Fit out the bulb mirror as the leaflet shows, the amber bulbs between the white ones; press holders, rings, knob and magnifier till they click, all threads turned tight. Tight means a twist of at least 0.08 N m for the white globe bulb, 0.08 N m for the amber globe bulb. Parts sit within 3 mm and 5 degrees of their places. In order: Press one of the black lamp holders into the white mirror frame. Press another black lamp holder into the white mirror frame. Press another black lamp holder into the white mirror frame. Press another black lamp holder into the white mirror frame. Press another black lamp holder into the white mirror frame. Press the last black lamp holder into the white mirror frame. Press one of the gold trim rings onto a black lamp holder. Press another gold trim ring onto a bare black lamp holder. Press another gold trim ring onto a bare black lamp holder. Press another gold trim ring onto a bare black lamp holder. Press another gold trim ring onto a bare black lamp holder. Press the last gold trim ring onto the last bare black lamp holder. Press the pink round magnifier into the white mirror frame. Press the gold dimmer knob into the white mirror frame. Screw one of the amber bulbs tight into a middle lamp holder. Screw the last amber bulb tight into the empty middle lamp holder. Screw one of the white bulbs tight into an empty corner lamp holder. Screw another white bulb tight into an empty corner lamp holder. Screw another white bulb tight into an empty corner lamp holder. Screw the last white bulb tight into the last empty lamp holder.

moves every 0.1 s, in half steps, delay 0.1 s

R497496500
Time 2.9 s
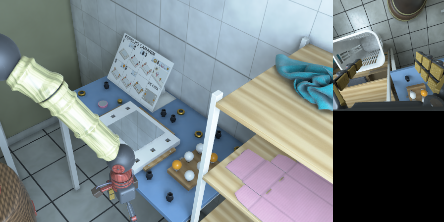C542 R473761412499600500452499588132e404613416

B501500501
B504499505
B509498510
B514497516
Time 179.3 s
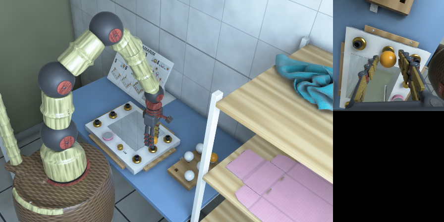C542 R495801536500600500464499407054e455641504

R499496499501384499500
R499498499501422499500
R499498499500468500500
hold
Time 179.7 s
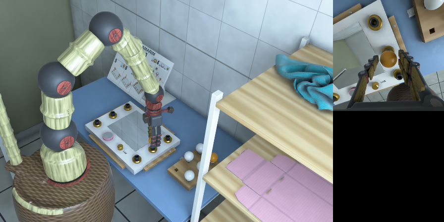C542 R495801537500600500542500409054e455641504

hold
R499496499500502500485
hold
hold
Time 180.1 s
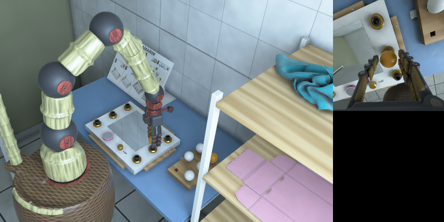C542 R495801537499600500542500409054e455641504

hold
hold
hold
R499498499501502499500
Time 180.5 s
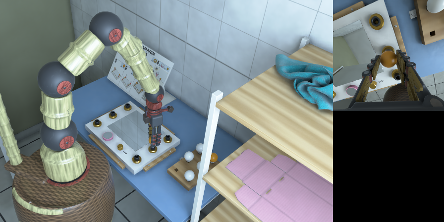C542 R495801537499600500542500409042e455641504

R499498499500540500500
R499500499500588500500
R497500497500612500500
R497500497500618500500
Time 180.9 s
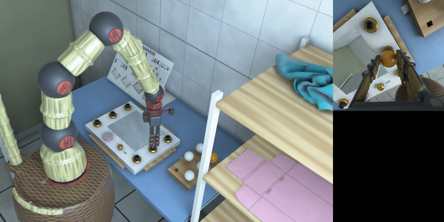C542 R495801537500600500512500401042e455641504

R497500497501620501500
R497500497501620501500
R497500497501620501500
R497500497500620500500
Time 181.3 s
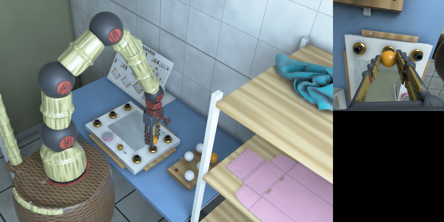C542 R495801537500600500430500428042e455641504

R497500497500620500500
R497500497500620500500
R497500497501620501500
R497500497501620501500
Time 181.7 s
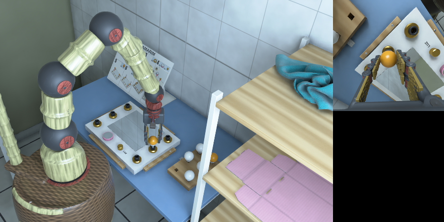C542 R495801537500600500400500510042e455641504

R497500497500620500500
R497500497500620500500
R497500497500620500500
R497500497500620500500
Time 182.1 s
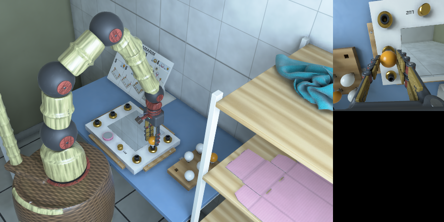C542 R495801537500600500446500584042e455641504

R497500497500620500500
R497500497501620501500
R499500499501620501500
R499500499500618500500
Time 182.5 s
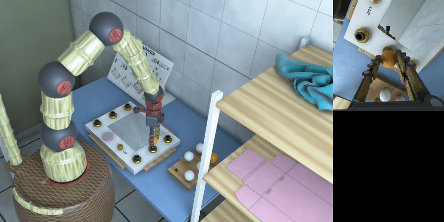C542 R495801537500600500532500595042e455641504

R499500499500618500500
R499500499500620500500
R499500499501620501500
R499500499501620501500
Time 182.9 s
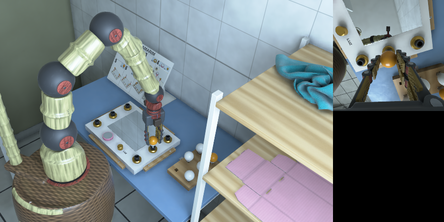C542 R495802537500600500594500535042e455641504

R499500499500620500500
R499500499500616500500
R499500499500580500500
R499500499500532500500
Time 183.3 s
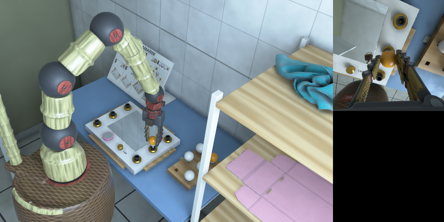C542 R495802537499600500582500442042e455641504

hold
hold
R497500497500500500512
hold
hold
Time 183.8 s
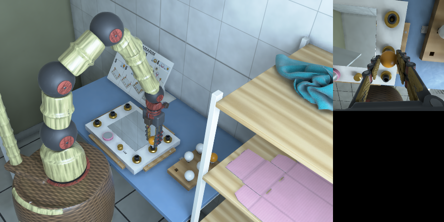C542 R495802537499600500577500437042e455641504

hold
hold
hold
R499496499501480499500
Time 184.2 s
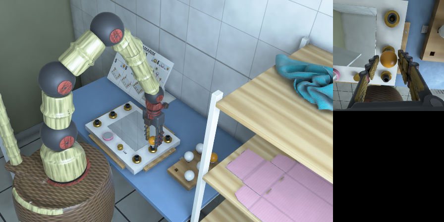C542 R495802537499600500577500437054e455642504

R499496499501434499500
R499496499499396499500
R499496499499382499500
R499496499500382500500
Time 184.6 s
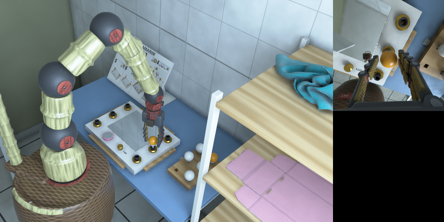C542 R495802537500600500597500475054e455641504

R499496499500382500500
R499496499500380500500
R499496499499380499500
R499496499499380499500
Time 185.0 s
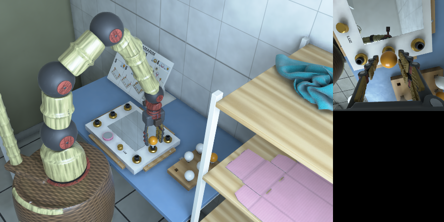C542 R495802537500600500580500560054e455641504

R499496499500380500500
R499498499500382500500
R499498499500382500500
R499496499500380500500
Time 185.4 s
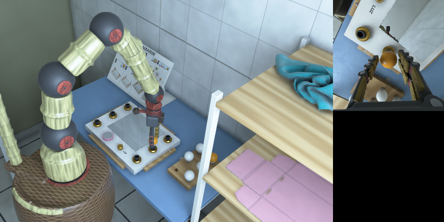C542 R495802537500600500503500600054e455641504

R499496499500380500500
R499496499500380497500
R499498499500380497500
R499496499500380500500
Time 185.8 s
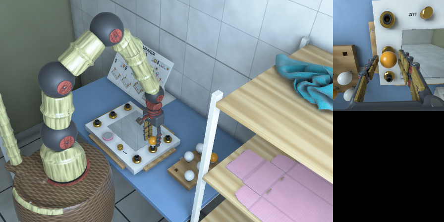C542 R495802537500600500417500555054e455641504

R497498497500382500500
R499498499499382499500
R499498499499380499500
R499496499500380500500
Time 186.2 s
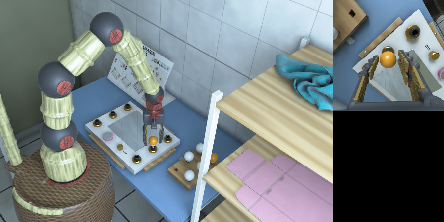C542 R495802537500600500402499481054e455641504

R499496499501382499500
R499496499501382499500
R497496497499380499500
R499498499499380499500
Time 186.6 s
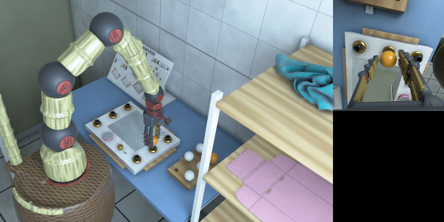C542 R495802537500600500454500411054e455641504

R497498500500380500500
R499498499500400500500
R499496499500446500500
R499496499500484500500
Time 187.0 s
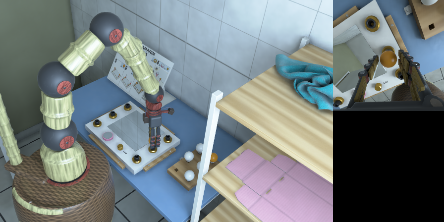C542 R495802537500600500536500407054e455641504

hold
hold
R499496499501500499485
hold
